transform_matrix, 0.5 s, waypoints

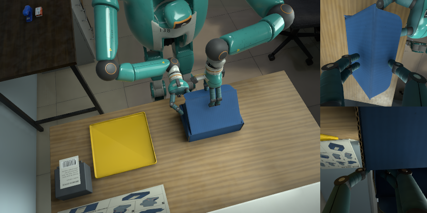R 481 -45 879, 100 -1 -7, 1 100 1, 13, tips 0 -15 145, 12 14 146, -12 15 147. L 471 59 940, 14 -2 -99, -99 0 -14, 65, tips 0 42 146, 12 -40 147, -12 -40 146. Base. Camera 924 -196 1774, -48 5 -88, 22 97 -6
right matrix: -0.066 0.014 0.998 0.481 0.013 1.000 -0.013 -0.045 -0.998 0.012 -0.067 0.879; gripper: 0.013; thumb: 0.000 -0.015 0.145; index: 0.012 0.014 0.146; middle: -0.012 0.015 0.147
left matrix: -0.002 -0.991 0.136 0.471 -1.000 -0.001 -0.020 0.059 0.020 -0.136 -0.991 0.940; gripper: 0.065; thumb: 0.000 0.042 0.146; index: 0.012 -0.040 0.147; middle: -0.012 -0.040 0.146
base: 0.000 0.000 0.000

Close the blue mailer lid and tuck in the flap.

right matrix: -0.067 0.014 0.998 0.433 0.013 1.000 -0.013 -0.051 -0.998 0.012 -0.067 0.882; gripper: 0.019; thumb: 0.000 -0.019 0.146; index: 0.012 0.018 0.146; middle: -0.012 0.018 0.147
left matrix: -0.004 -0.990 0.142 0.472 -1.000 0.002 -0.019 0.059 0.018 -0.142 -0.990 0.940; gripper: 0.062; thumb: 0.000 0.040 0.146
